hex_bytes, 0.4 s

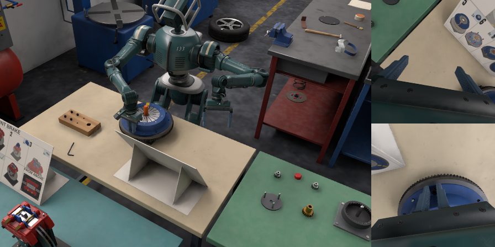R -222 1188 1384, 0 100 1, -86 -1 51, 16. L 203 1059 1294, 0 91 -42, -100 0 -1, 110. Base. Camera 1277, 3 63 77, 100 -5 0

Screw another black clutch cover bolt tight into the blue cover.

78F8DD805800800800DE0800800800800800800000801801801
